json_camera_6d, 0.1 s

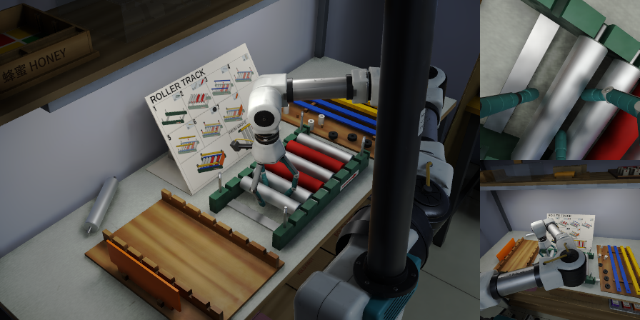R 85 90 1442, 10 71 69, 63 -58 51, 63, tips 0 -38 201, 32 19 200, -33 20 200. Base. Camera 1815, -1 -79 -61
{"arm": {"position": [0.085, 0.090, 1.442], "rotation": [-0.770, -0.388, 0.507, 0.631, -0.582, 0.513], "gripper": 0.063, "thumb": [0.000, -0.038, 0.201], "index": [0.032, 0.019, 0.200], "middle": [-0.033, 0.020, 0.200]}, "base": [0.000, 0.000, 0.000]}

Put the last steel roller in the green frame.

{"arm": {"position": [0.085, 0.090, 1.442], "rotation": [-0.770, -0.388, 0.507, 0.631, -0.582, 0.513], "gripper": 0.065, "thumb": [0.000, -0.037, 0.200], "index": [0.033, 0.019, 0.200], "middle": [-0.035, 0.021, 0.200]}, "base": [0.000, 0.000, 0.000]}
